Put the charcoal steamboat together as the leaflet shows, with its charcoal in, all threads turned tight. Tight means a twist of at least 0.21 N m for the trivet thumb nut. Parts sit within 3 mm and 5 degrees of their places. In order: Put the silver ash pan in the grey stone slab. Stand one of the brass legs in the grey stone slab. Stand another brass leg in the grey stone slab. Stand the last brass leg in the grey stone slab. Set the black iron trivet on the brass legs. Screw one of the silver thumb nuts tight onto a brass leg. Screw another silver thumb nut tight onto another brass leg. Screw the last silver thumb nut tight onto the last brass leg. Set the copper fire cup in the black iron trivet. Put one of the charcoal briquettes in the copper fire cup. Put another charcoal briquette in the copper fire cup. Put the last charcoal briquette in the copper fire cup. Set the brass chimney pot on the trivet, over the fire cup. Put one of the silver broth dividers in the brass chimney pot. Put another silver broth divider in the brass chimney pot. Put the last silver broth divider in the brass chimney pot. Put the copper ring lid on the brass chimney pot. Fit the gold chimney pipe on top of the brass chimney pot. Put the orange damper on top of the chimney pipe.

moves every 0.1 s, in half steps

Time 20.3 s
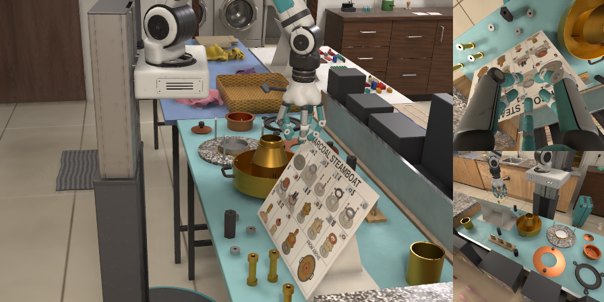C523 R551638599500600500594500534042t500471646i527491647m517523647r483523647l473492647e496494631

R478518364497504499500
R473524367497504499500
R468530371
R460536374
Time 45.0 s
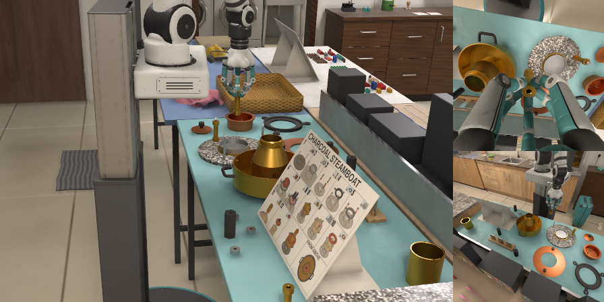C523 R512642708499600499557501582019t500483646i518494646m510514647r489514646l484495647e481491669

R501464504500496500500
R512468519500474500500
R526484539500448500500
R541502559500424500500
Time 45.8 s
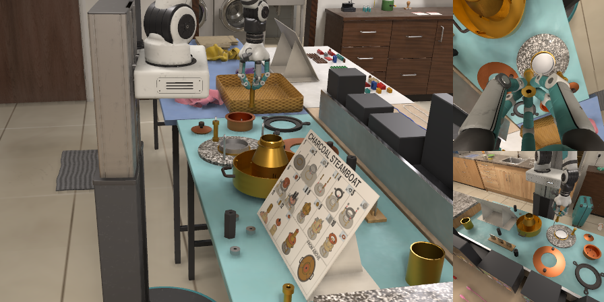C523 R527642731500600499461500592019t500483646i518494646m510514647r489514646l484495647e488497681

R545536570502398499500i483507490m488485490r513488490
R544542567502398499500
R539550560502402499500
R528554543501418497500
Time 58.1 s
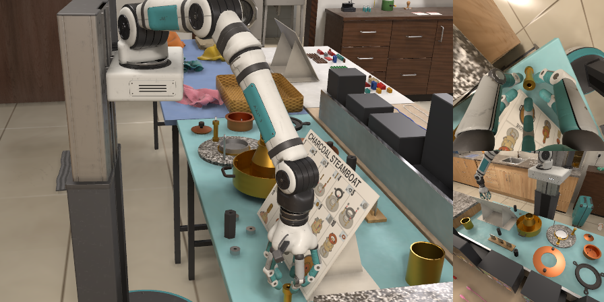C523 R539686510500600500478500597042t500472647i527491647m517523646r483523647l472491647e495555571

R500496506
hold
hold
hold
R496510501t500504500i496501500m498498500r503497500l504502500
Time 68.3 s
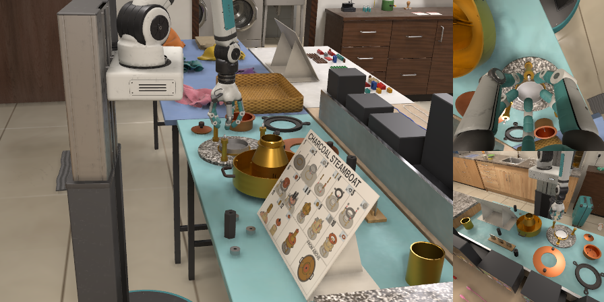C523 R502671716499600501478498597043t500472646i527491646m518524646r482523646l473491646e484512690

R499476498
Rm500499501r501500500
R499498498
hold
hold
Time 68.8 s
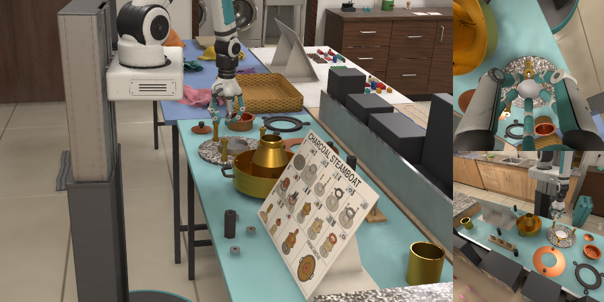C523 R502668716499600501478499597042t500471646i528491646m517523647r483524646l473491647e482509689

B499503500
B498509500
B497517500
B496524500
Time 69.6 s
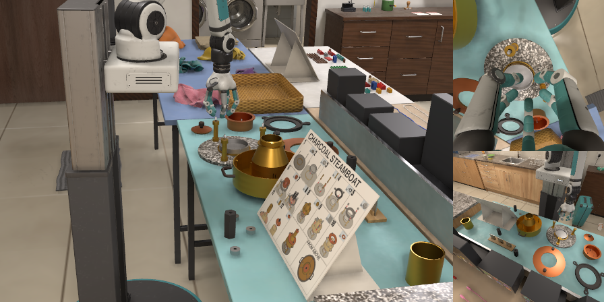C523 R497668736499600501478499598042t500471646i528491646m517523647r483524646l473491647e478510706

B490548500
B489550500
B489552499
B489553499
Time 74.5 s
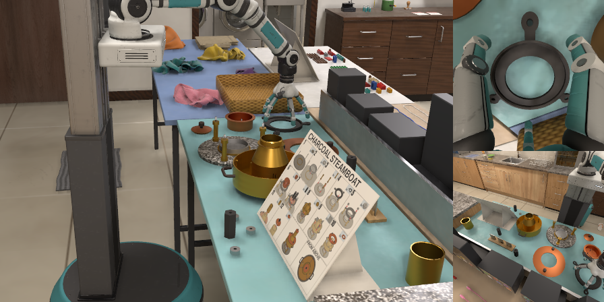C523 R564701817499600500471500596158t500403642i593470642m558579642r443579642l407470642e497574775

R497506499
hold
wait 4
R496496500
hold
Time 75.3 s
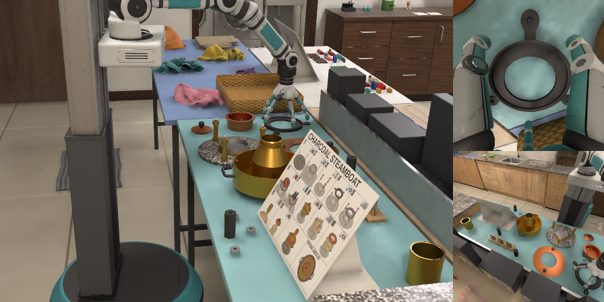C523 R564703817500600500471500596158t500402642i593470642m558579642r443579642l407470642e497575775

R497496499
hold
hold
R496510500500498500500t500504503i496501503m497496503r503496503l505502503
R496520500t500505503i495502503m497495503r504495503l506502503
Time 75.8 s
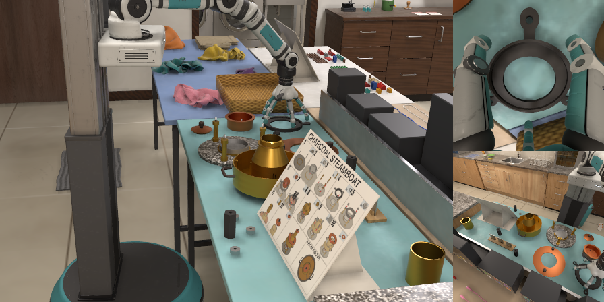C523 R563704817500600500470500595158t500404643i592470643m557578643r444578643l408470643e497575775

R495524498498498501500t500505503i494502503m496495503r504495503l506502503
R497518499t500504502i493502503m497495503r503495503l505502503
R497512499m497496502r502497502
Rt500502501r502497501l504501501
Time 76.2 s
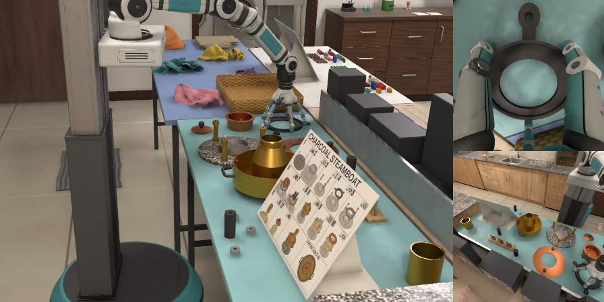C523 R563708818499600499470501595158t500409646i586472646m553573646r447573646l414472646e496580775

Rt500502500r503496500l505501500
Rt500503500m499499500r500499500l505501500
Rt500504500l500500501
Rt500501501i495502502m497496502r504495502l506502502
Rt500508503i484505505m490487505r511485505l517506505
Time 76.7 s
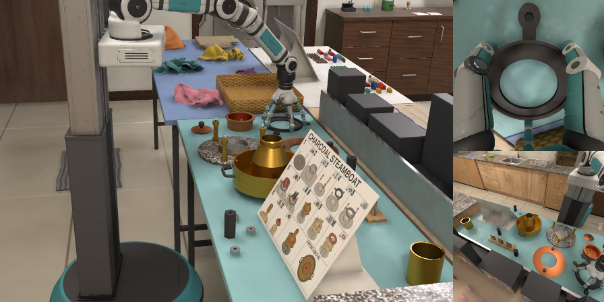C523 R563708817499600499470500595158t500411646i585472646m553573646r447572646l415472646e496581775

Rt500515505i474509506m484478506r518476505l528509505
R497494497t500518505i471510506m481475506r519475505l529510505
R497476497l529510505
R495452493
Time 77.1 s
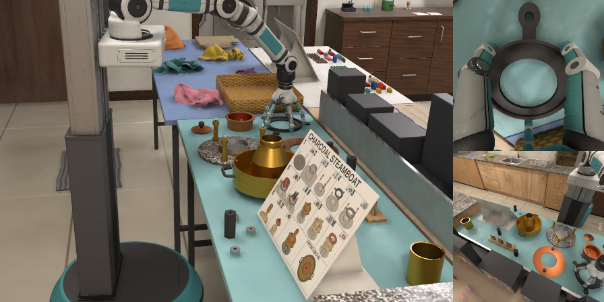C523 R563707817499600499470501595158t500412647i584472647m552570647r449570647l418473647e496579775

R487422479501498497500
R469406456502494499500
R453410433500492500500
R443424413498494501500
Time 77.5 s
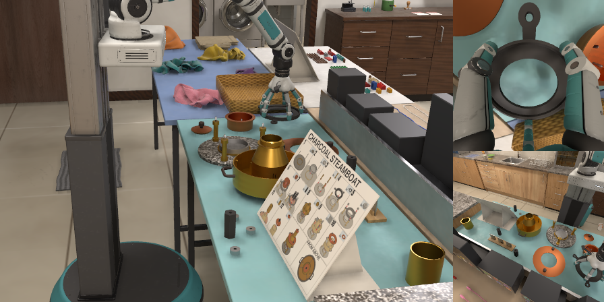C523 R557691809500600500466500594158t500412647i584472647m552570647r449570647l418473647e496555772

R435438403499496503500
R432446400501496502500
R430452397
R429456395498498501500
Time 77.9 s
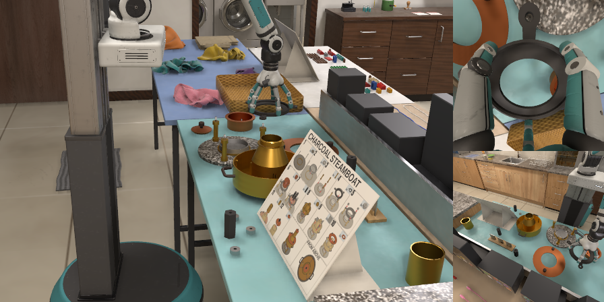C523 R543680788500600500464500593158t500412647i584472647m552570647r449570647l418473647e491533762

R427460396
R427462394
R427466394499502503500
R427470394499504503500
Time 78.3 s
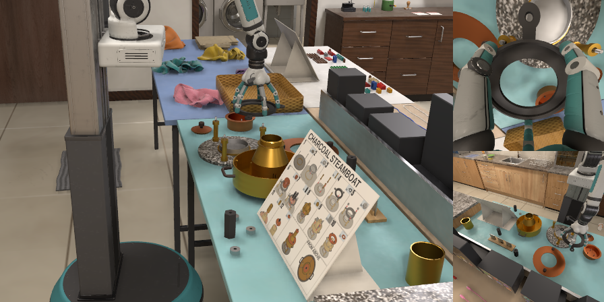C523 R528673766500600500464500593158t500412647i584472647m552570647r449570647l418473647e486518751

R429478395498506501500
R431486399498508501500
R443502417498508501500
R457516437498508501500
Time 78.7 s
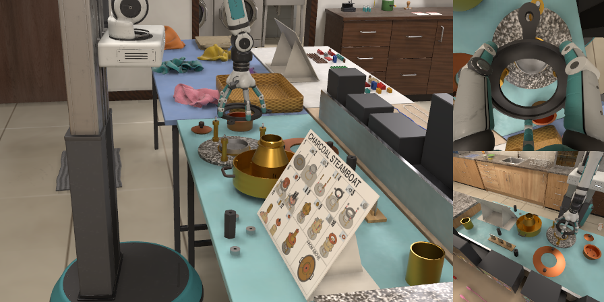C523 R514671746500600499468500595158t500412647i584472647m552570647r449570647l418473647e482512740

R477526464
R490530487
R497518499500500500500
hold
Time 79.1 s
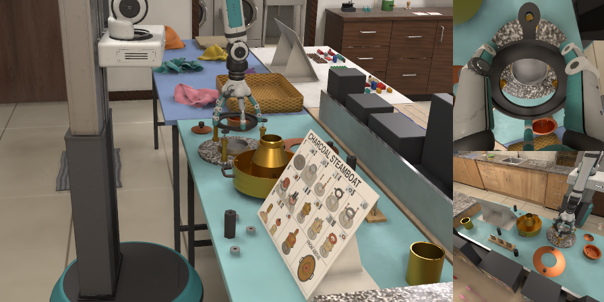C523 R511678741499600499470501596158t500412647i584472647m552570647r449570647l418473647e487516738

hold
hold
hold
hold
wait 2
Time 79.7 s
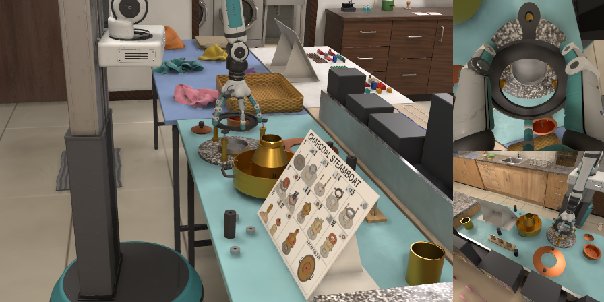C523 R511677742499600499470501596158t500412647i584472647m552570647r449570647l418473647e487516738

R498498501
R497500503
R496502502
R497504499
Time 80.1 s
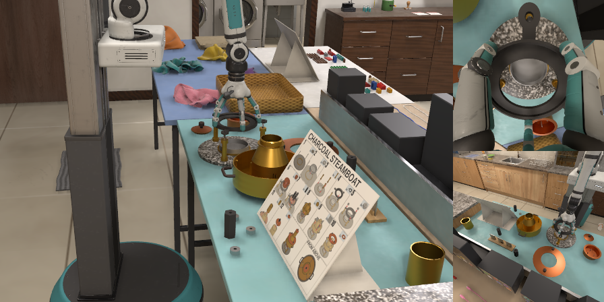C523 R511679742499600499470501596158t500412647i584472647m552570647r449570647l418473647e487517739

R499506498
R499504498t500517504i471510506r517476505l528511505
R499504498500500500500
R497504499
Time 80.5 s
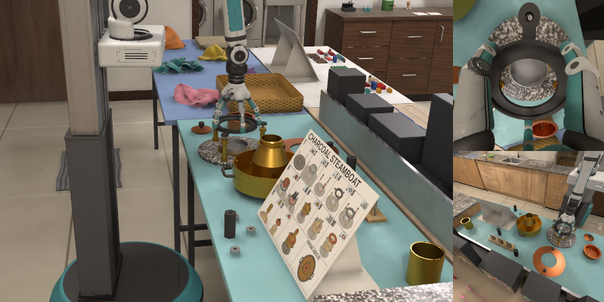C523 R511681742499600499470501596158t500412647i584472647m552571647r449570647l418473647e489519739

R499506498
R498504496
R498504496
R497504499
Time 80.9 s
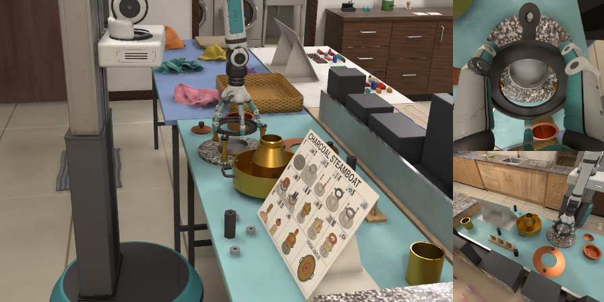C523 R511683742499600499471501596158t500412647i584473647m552571647r449570647l418473647e490520739

R497506499
R499492498
R499486498
hold
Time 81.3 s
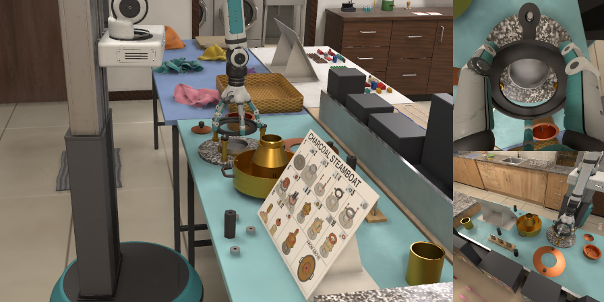C523 R511683742499600499470501596158t500412647i584473647m552571647r449570647l418473647e491521739

hold
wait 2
R497496499
R497500499
R497502499
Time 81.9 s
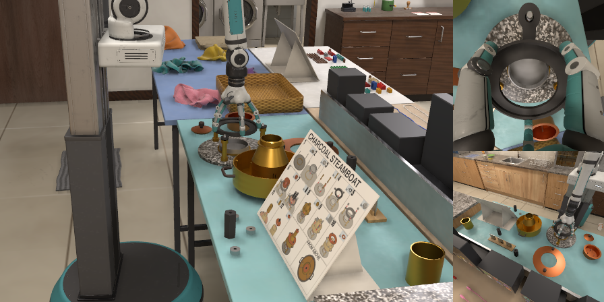C523 R511684742499600499470501596158t500412647i584472647m552571647r449570647l418473647e491521739

R499502498
R499500498
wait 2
R498502496t500510503i481506505m488485505r512484504l518507504
R497500497t500502501i496501502m497497502r503496502l504502502
Rt500499500i501500500m501500500r500500501l499500500
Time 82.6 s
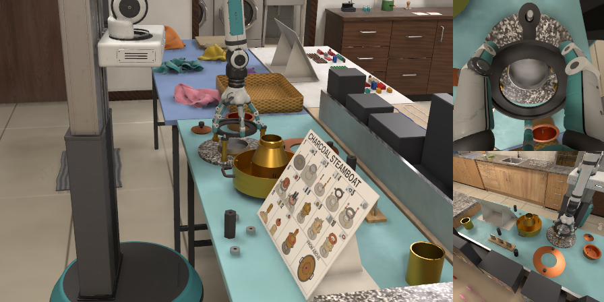C523 R511684742499600499470501596158t500412647i584472647m552571647r449570646l417473647e491522739

Rr499500500
R499500498t500499500m500500501r500500501
R499498498i501500500m500500501l500500501
R499486498t500497498i503499498m501502498r498502499l497499499
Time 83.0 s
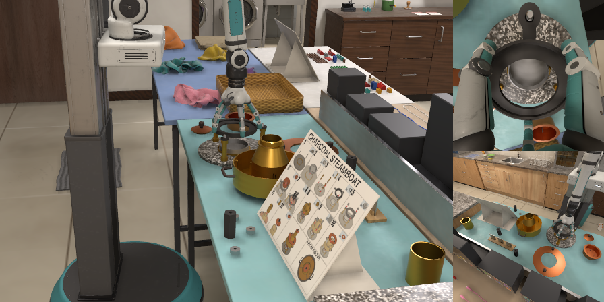C523 R511684742499600499470501596158t500409647i587472646m554573647r447572647l415472646e491522739

R497472499t500493496i507498496m504506496r495507496l492497496
R497458499t500493496i507498496m504507495r495508495l492497496
R497452497t500495497r496506496l494498496
R499458498m501502498r499502498
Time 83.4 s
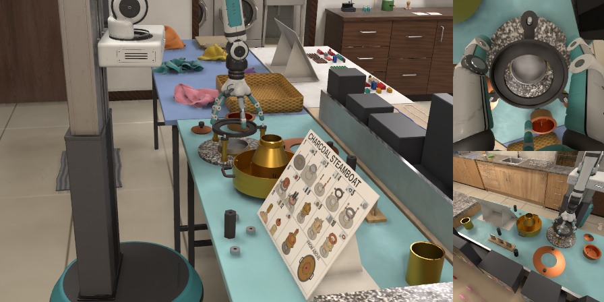C523 R511677742500600499470501596158t500403643i593470643m557579643r443579643l408470643e486515739

R497470499i501500499l499500499
hold
R499494498
hold
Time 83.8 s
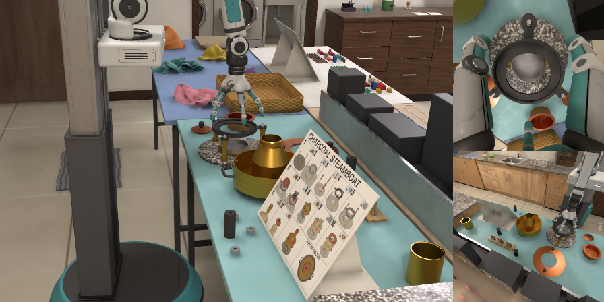C523 R511673742499600499470501596158t500402642i593470642m557579642r443579642l407469642e483512738

hold
hold
hold
R498500496
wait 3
B499497500
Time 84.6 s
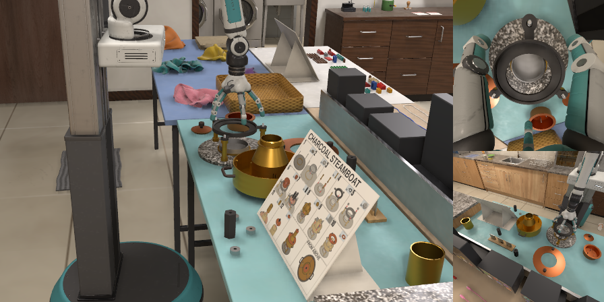C523 R511673742499600499470501596158t500402642i593470642m557579642r443579642l407469642e484513738

B496488500
B492474499
B489462499
B486453498
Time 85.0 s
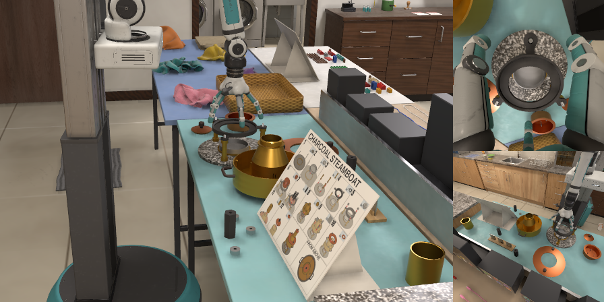C523 R509673733499600499470501596158t500402642i593470642m557579642r443579642l407470642e481512728

B484448498
B484446498
B485450499
B487457499
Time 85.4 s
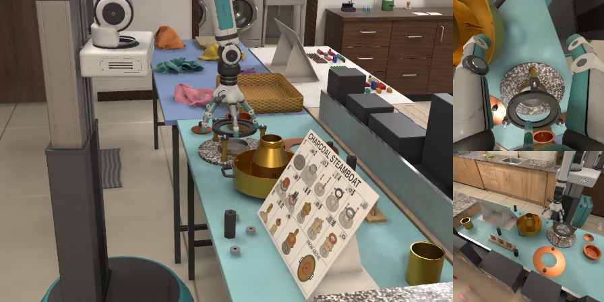C523 R504673709499600499471501596158t500402642i593470642m557579642r443579642l407470642e476513705

B490468499
B494480499
hold
R500500504
